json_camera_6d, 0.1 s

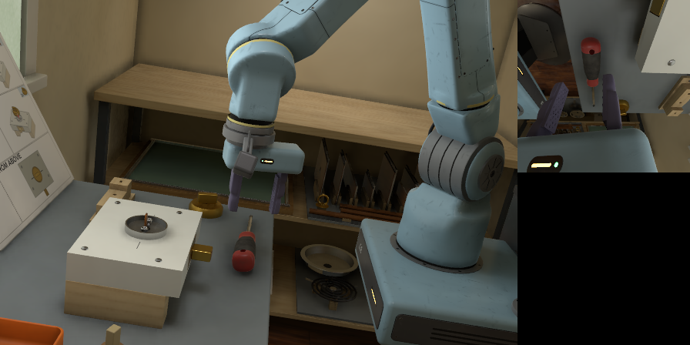R -29 40 820, -16 93 32, -96 -8 -25, 48. Camera 411, 16 -93 -33
{"arm": {"position": [-0.029, 0.040, 0.820], "rotation": [0.210, 0.347, -0.914, -0.964, -0.080, -0.252], "gripper": 0.048}}

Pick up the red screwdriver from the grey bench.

{"arm": {"position": [-0.028, 0.059, 0.829], "rotation": [-0.009, 0.352, -0.936, -0.987, -0.150, -0.047], "gripper": 0.048}}
